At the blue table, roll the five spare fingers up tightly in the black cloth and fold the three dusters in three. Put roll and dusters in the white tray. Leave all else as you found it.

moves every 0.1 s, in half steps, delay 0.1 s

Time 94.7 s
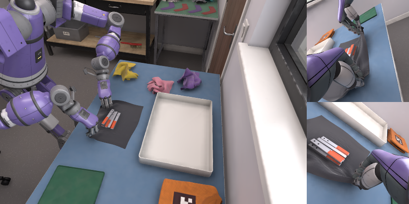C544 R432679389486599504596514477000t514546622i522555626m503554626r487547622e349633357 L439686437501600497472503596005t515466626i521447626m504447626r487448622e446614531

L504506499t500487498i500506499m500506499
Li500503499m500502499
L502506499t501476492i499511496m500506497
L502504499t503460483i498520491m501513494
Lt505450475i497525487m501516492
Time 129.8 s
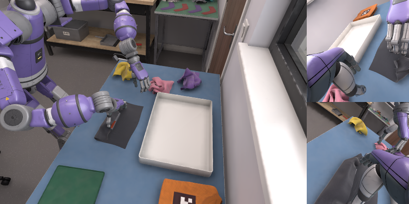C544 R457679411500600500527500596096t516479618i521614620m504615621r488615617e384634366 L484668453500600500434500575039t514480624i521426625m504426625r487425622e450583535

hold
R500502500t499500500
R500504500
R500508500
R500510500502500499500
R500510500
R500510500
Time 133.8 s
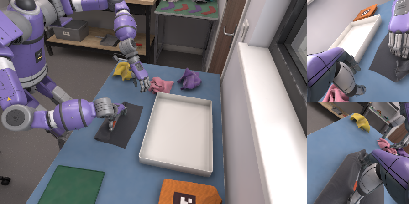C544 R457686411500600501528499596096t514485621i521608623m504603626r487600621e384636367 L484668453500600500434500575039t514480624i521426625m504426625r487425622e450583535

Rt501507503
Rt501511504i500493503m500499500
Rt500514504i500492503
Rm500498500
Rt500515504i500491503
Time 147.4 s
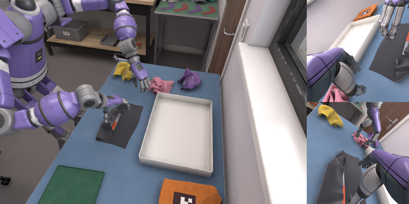C544 R459670407510600500565493575096t515488623i521606624m504606626r487607621e373633360 L484668453500600500434500575039t514480624i521426625m504426625r487425622e450583535

R497494492503526501500t500501501i500499501
R499494492503526501500t500504501i500497501m500498500
R499496490503526503500t500499500i500499500r500499500
R497496491501528504500i500501500
R497498492501528502500r500499500
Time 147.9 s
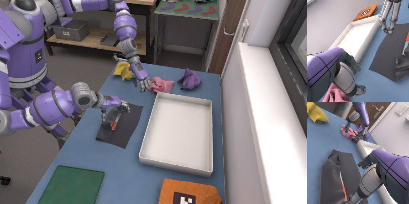C544 R458668404508600501582493557096t515491624i521601626m504604626r487605621e369634359 L484668453500600500434500575039t514480624i521426625m504426625r487425622e450583535

R499498492501530502500i500503499
R499496492501530502500t500501501i500501500m500499500r500499500
R497498491501532504500r500499500
R497498492501532504500i500499500m500498500r500498500
R499498490501534504500t500505502m500499500
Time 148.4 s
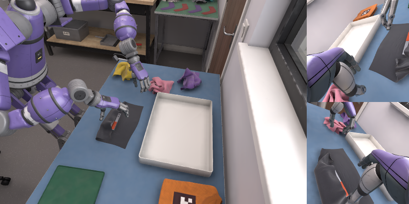C544 R457668402505600500595495532096t515491624i521602625m504603626r487604621e367636361 L484668453500600500434500575039t514480624i521426625m504426625r487425622e450583535

R499498490501536504500t500502501m500499500r500498500
R499500490499536504500t500503501i500499500
R499500492499536504500t500505501i500496501m500498500r500498500
R499500492499534504500t500499500i501500500m500501500
R497500492501530502500t500502500i500498500m500499500
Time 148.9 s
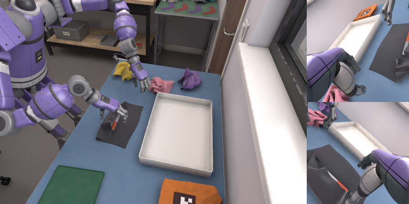C544 R457667399502600500600498499088t515497625i521599626m504601626r488601621e368640364 L484668453500600500434499575039t514480624i521426625m504426625r487425622e450583535

R498498494501520502500t500498499i500501499m500498500
R499500496499512503500t500501500i499500500m500499500
R501500497498506501500t500506501i500496501m500498500
R500500500t500498500i500501500m500499500
hold
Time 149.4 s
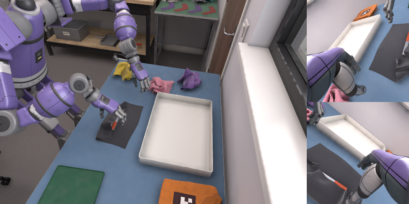C544 R457667398500600500599500485084t515499626i521597626m504600626r488600621e370642367 L484668453500600500434499575039t514480624i521426625m504426625r487425622e450583535

Ri500503499
hold
Ri500501500
Rt500497499i500503500m500502500r500501500
Rt500495499i500503500m500504500r500503500
Rt500494498i500504499m500506500r500504500
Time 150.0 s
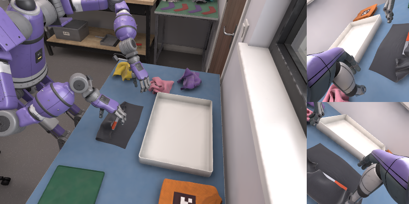C544 R457667398500600500599500485094t515493624i521602625m504601626r488601621e370642367 L484668453500600500434500575039t514480624i521426625m504426625r487425622e450583535

Ri500503499r500504500
Rr500504500
hold
hold
R500500500501500502500r500499500
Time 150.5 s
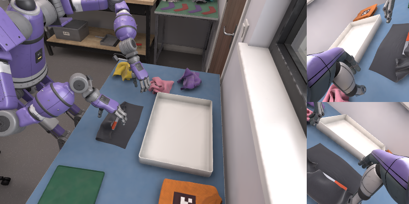C544 R457667398500600500599500485096t515488623i521606624m504606626r487607621e370642367 L484668453500600500434499575039t514480624i521426625m504426625r487425622e450583535

R501502502t500502501i500498501m500498500r500497500
R499502503501500502500
R497504505501500504500t500504502r500497500
R497504505501502504500t500506502i500498501m500501500
R498504507500502506500t500510502i500495501m500499500r500496500
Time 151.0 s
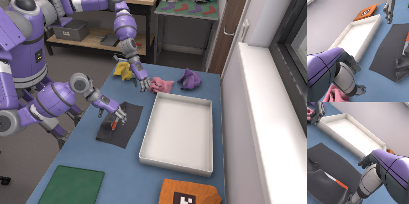C544 R456668399498600501599502485096t515491624i521604625m504604626r488603621e370642367 L484668453500600500434500575039t514480624i521426625m504426625r487425622e450583535

R496506508t500502500i500496500m500496499
R496506506502500506500t500501500m500496500r500496500
R496506506502502506500t500499499m500495500
R497504505500502506500t500502499i500504498m500494500r500496500
R497506505500500506500i500504498
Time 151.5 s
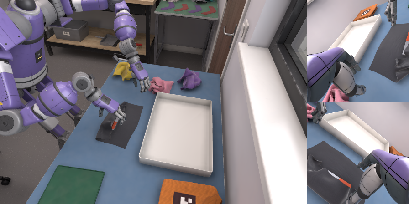C544 R455669401493600501598507483086t515496625i521595627m504599625r488598621e372643368 L484668453500600500434499575039t514480624i521426625m504426625r487425622e450583535

R497504505502500506500t500503500i500501498m500496500r500496500
R497504505501502504500t500505501i500505499m500499500
R499504504501502504500t500504500i500506498m500498500r500497500
R499506504500500506500i500499499m500497500
R497504505500500506500t499502499i500491499m500495500r500497500
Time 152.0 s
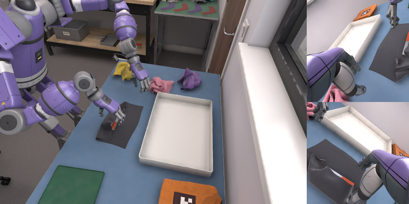C544 R454670402488599502598512483080t516502625i521600626m504594625r488593621e374643370 L484668453500600500434500575039t514480624i521426625m504426625r487425622e450583535

R497504505502500506500t499502500i500492499
R497506505502502506500t500504500i500503499m500499500r500498500
R497506505502502506500t500510501i500501501m500496500r500497500
R497504505499500504500t500503500i500495500r500496500
R499504503499500504500i500495500
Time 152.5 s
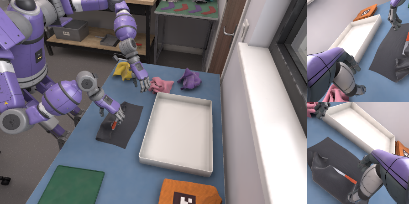C544 R454672403483598504597517482067t515509625i521594626m504588625r488589621e376644371 L484668453500600500434499575039t514480624i521426625m504426625r487425622e450583535

R499504503502500506500t500499499i500494499m500498500r500497500
R499506504502500506500i500496500
R499506504502502506500t500502500i500495500m500497500r500497500
R499504503500502506500t500504500i500498500m500499500
R499504503500500506500t500509500i500497500m500498500r500497500
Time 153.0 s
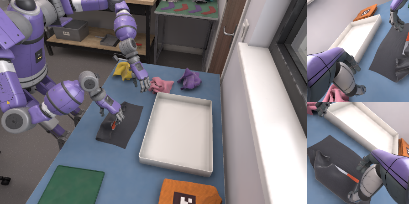C544 R453673404478597505596522481060t515510624i520585625m504584625r488585621e377644372 L484668453500600500434499575039t514480624i521426625m504426625r487425622e450583535

R499504503501500504500t500501500i501500500m499500500
R499504503501500504500t500503500i500497500m500498500r500498500
R501504502502500506500t500498500i500498500m500498500
R501506502500500506500t500503500m500499500r500498500
R500506500500500506500t500507500i500497500m500498500
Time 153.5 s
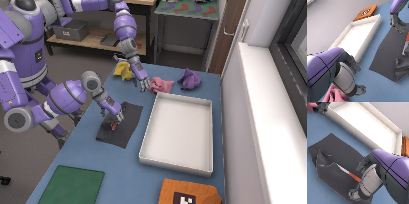C544 R453674405473596506594527482053t515514624i521582625m504582625r488582621e379644373 L484668453500600500434500575039t514480624i521426625m504426625r487425622e450583535

R500506500502500506500t500501500i500496500m500496500r500497500
R501504502501500504500t500502500i500497500m500498500
R501504502501500504500t500498500m500498500
R501504502500500506500t500501500i500499500r500499500
R500504500500502506500t500506500i500496500m500498500r500498500
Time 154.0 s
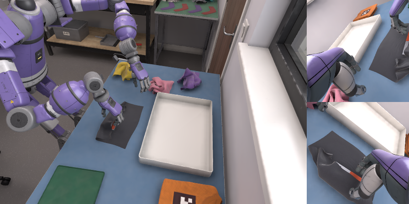C544 R453675405469595506593532482047t515517624i521579625m504579625r488579621e381644374 L484668453500600500434500575039t514480624i521426625m504426625r487425622e450583535

R500504500502500506500t500499500i500499500m500499500
R500506500502500506500t500504500i500497500m500498500r500498500
R502506499t500498500i500499500m500498500
R502504499501500504500t500502500i500498500m500499500r500498500
R500504500502500506500t500507499i500496499m500498499
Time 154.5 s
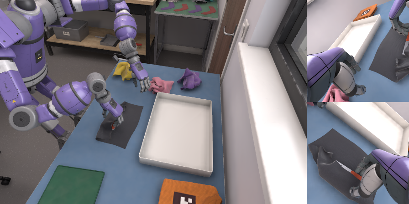C544 R453677405464593507591536482041t515520624i521575625m504576625r488576621e382644375 L484668453500600500434499575039t514480624i521426625m504426625r487425622e450583535

R500504500500500506500t500499500i500499500m500499500r500498500
R500506500500500506500t500503500i500498500m500498500
R500504500502500506500t500497501i500500501
R502504499502500506500t500502500i500499500m500500501
R502504499t500507499i500496499m500498500r500499500
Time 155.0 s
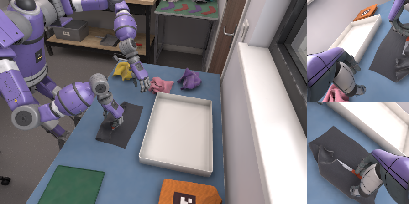C544 R452678405459591508589542482036t515522624i521573626m504574625r488574621e384643376 L484668453500600500434499575039t514480624i521426625m504426625r487425622e450583535

R502506499499500504500t500499500i501500500m500498500
R500504500500500506500m500498500
R500504500502500506500t500496501i500501501
R500504500501500504500
R500502500501500502500
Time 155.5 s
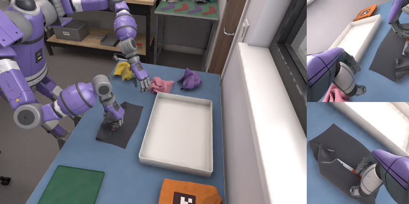C544 R453679405455589509587546483036t515522624i521572626m504572625r488573621e386643377 L484668453500600500434499575039t514480624i521426625m504426625r487425622e450583535

R500500500501500502500
hold
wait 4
R500502500
R500506500
R500508500
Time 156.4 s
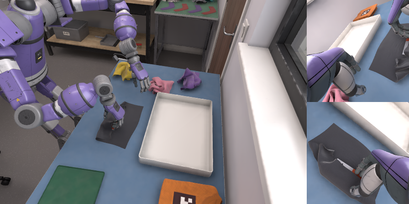C544 R453679405454588509587547483035t515522625i521572626m504572625r488573621e386643377 L484668453500600500434500575039t514480624i521426625m504426625r487425622e450583535

R500506500
R500506500
R501506502
R501508502
R500498500i500502500
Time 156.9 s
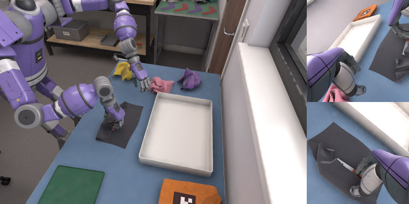C544 R453681405454588509587547483035t515522625i521570626m504572625r488573621e386643377 L484668453500600500434500575039t514480624i521426625m504426625r487425622e450583535

hold
hold
hold
hold
hold
R500502500
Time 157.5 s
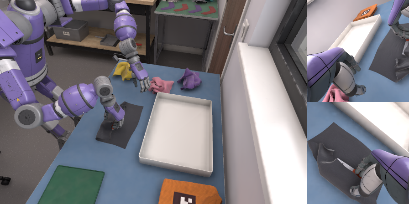C544 R453680405454588509586547483035t515522625i521572626m504572625r488573621e386643377 L484668453500600500434500575039t514480624i521426625m504426625r487425622e450583535

hold
R499502496
R497502491
R496502489
R496502489i501501500
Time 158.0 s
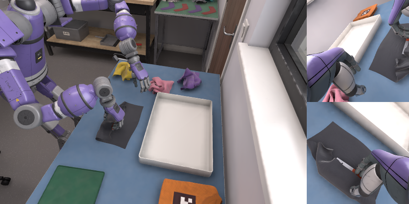C544 R452681404454588509587547483035t515522625i521571625m504572625r488573621e386643377 L484668453500600500434500575039t514480624i521426625m504426625r487425622e450583535

R499502490
R498500488
R498500488i500502500
R496500489
R497500491i499502500
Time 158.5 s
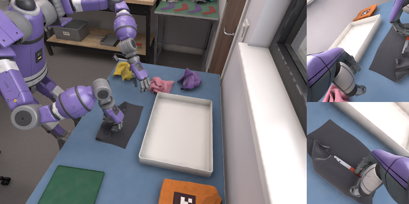C544 R452681401454588510587547483035t515522625i522572625m504572625r488573621e385643375 L484668453500600500434500575039t514480624i521426625m504426625r487425622e450583535

R499500490
R499502490
R499502490
R497500492i500501500
R499500496
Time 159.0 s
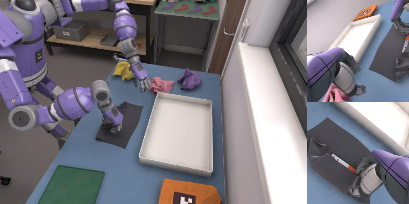C544 R451681399454588509587547483035t515522625i521572625m504572625r488573621e383642374 L484668453500600500434500575039t514480624i521426625m504426625r487425622e450583535

hold
hold
Ri500501501
hold
hold
hold
R500502500
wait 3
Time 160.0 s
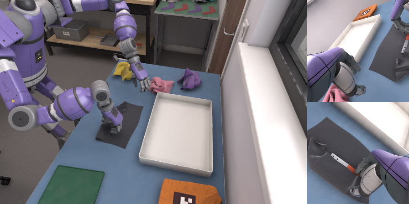C544 R451681398454588509587547483035t515522625i521572626m504572625r488573621e383642374 L484668453500600500434500575039t514480624i521426625m504426625r487425622e450583535

hold
Ri500502500
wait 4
R500504500
hold
hold
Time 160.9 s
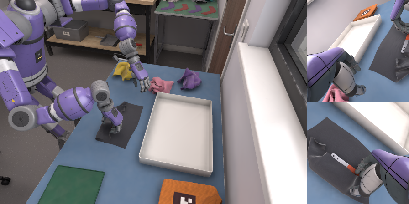C544 R451681398454588509587547483035t515522625i521571625m504572625r488573621e383642374 L484668453500600500434500575039t514480624i521426625m504426625r487425622e450583535

hold
R497504499
R496504495
R497504492
R497502491
R497502491i501504501
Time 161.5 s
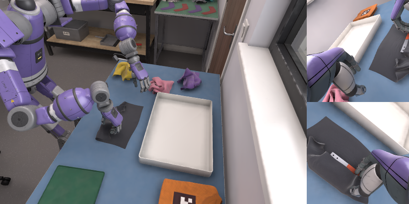C544 R451681397454588510587547483034t515522625i521571625m504572625r488573621e383642373 L484668453500600500434500575039t514480624i521426625m504426625r487425622e450583535

R497504491
R497504491
R497504491
R497504491
R497504491i499505501
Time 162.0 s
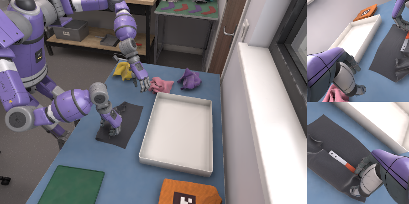C544 R450681395454588509587547483035t515522625i522570625m504572625r488573621e382642372 L484668453500600500434500575039t514480624i521426625m504426625r487425622e450583535

R497504492
R499504496498500501500
R499504498i500506500
hold
hold
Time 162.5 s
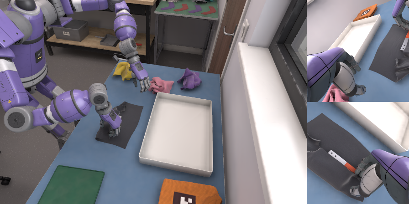C544 R450681394454588509587547483035t515522625i521571625m504572625r488573621e381641371 L484668453500600500434500575039t514480624i521426625m504426625r487425622e450583535

Ri500506501
R500502500500500500500m500499500r500499500
R500498500499500498500
R503494501500500494500t500502500i500503501r500496500
R503488501499500490500t500507499i500498500m500499500r500494500
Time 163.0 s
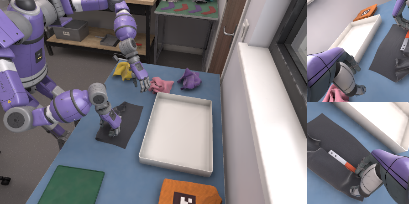C544 R450680394455589509587546483036t515522625i521573625m504571625r488572621e381641371 L484668453500600500434500575039t514480624i521426625m504426625r487425622e450583535

R503486501497502486500t501511498i500493499m500497499
R505488503496502482500t501513497i500491498m500496499
R505494503496502480500t500498500i500499500m500499500r500501500
R505498503496502480500t499496501
R505498503496502480500t500500501i500500501m500499500r500501500
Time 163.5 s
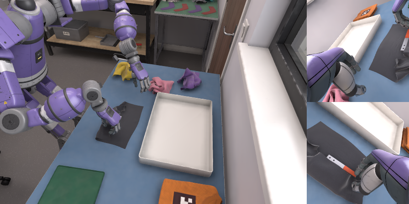C544 R452678394469595506593532480022t516531623i521568625m504568625r488567621e377642370 L484668453500600500434500575039t514480624i521426625m504426625r487425622e450583535

R505500503496504480500t500497501i500501500m500501500
R505500503496504480500t500502500i500498500m500498500r500499500
R505500503496502482500t500497500i500498500
R503500503496502482500t500499500i500501500m500501500
R503500503496504480500t500503500i500499500m500499500
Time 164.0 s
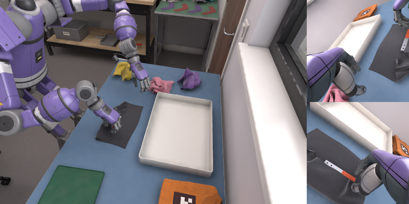C544 R454678395486599503596514477023t515529624i521567625m504567625r488567621e370644369 L484668453500600500434500575039t514480624i521426625m504426625r487425622e450583535

R503500503496504480500t500499500
R504500501497504484500t500502500i500498500m500499500
R504502501498504488500t500498500m500499500
R503502501497502492500
R501500502498500494500
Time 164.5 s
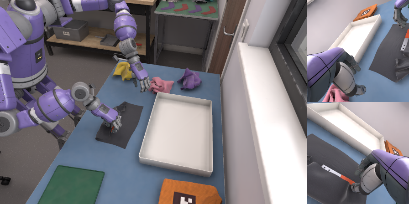C544 R455678395501600500596500473022t515529624i521566625m504566625r488567621e365646370 L484668453500600500434500575039t514480624i521426625m504426625r487425622e450583535

hold
hold
hold
R500502500
R500504500
R500508500
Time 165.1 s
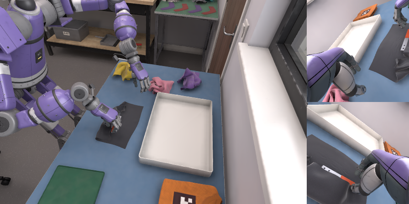C544 R456678395502600500596498473023t515528624i521566625m504566625r488567621e364646370 L484668453500600500434500575039t514480624i521426625m504426625r487425622e450583535

R500512500
R500512500
R500512500
R498512501
R498512501
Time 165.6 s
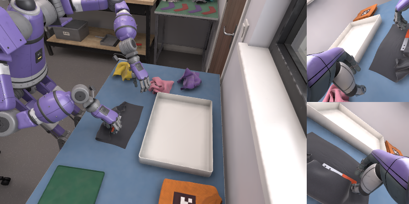C544 R456681395502600500596498473023t515528624i521566625m504566625r488567621e363647371 L484668453500600500434500575039t514480624i521426625m504426625r487425622e450583535

R500512500500502500500
R500512500
R500512500
R500512500t500499500
R500512500
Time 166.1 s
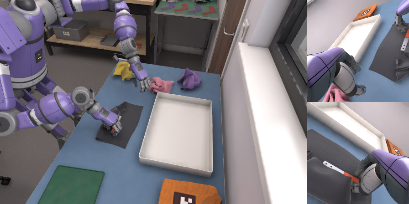C544 R455684395502600500596498473023t515528624i521566625m504566625r488567621e362648372 L484668453500600500434500575039t514480624i521426625m504426625r487425622e450583535

R500510500
R500508500
R500508500
hold
R500500500
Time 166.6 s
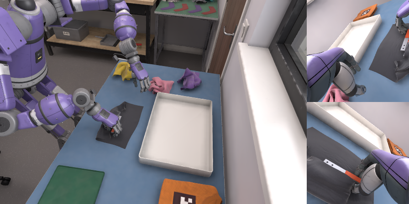C544 R455686395503600500596497473024t515527624i521566625m504566625r488567621e362648372 L484668453500600500434500575039t514480624i521426625m504426625r487425622e450583535

Rt500500501
hold
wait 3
Rt500502500
Rt500506500i500496500m500496500r500496500
hold
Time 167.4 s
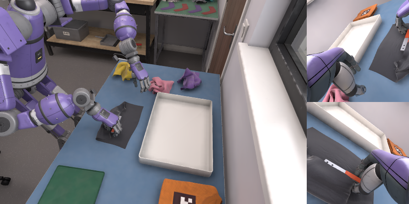C544 R455686395502600500596498473023t515528625i521566625m504566625r488567621e362648372 L484668453500600500434500575039t514480624i521426625m504426625r487425622e450583535

Rt500507499i500496500m500495500r500496500
Rt500507499i500496500m500495500r500496500
Rt500507499i500495500m500501500r499496500
Rt501506500i500501500m500502500r500496500
Rt501504499i500498500m500499500r500494500
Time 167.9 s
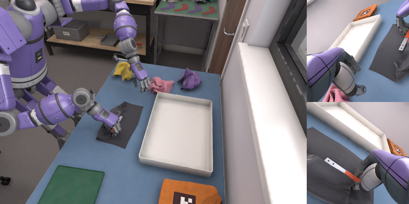C544 R455686395502600500596498473012t514533625i521561626m504561625r488561621e362648372 L484668453500600500434500575039t514480624i521426625m504426625r487425622e450583535

Rt502513496i500492498m500494499
Rt503522491i499486495m500491497r500496500
Rt503527489i499484494m500490497
Rm500491496
hold
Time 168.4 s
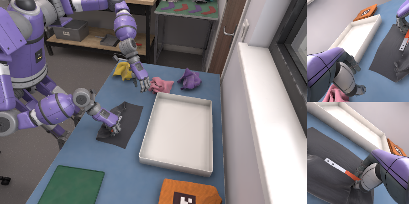C544 R455686395502600500596498473009t515536624i521560626m504560626r488554622e362648372 L484668453500600500434500575039t514480624i521426625m504426625r487425622e450583535

Rr500499500
hold
hold
hold
hold
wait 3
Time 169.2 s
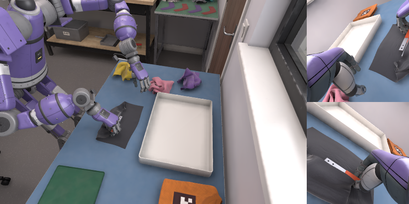C544 R455686395502600500596498473008t515536624i521560626m503560625r488553622e362648372 L484668453500600500434500575039t514480624i521426625m504426625r487425622e450583535

R500500500
R500498500
R497498499
R494498500
R492500503
R492500503500498500500
R492500503
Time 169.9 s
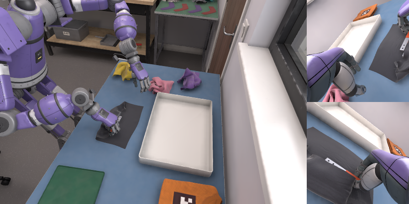C544 R454686396502600499596498473008t515537624i521560626m503560625r488553622e361648372 L484668453500600500434500575039t514480624i521426625m504426625r487425622e450583535

R494500502
R494500502
R494500502
R494500502500498500500
R494500502
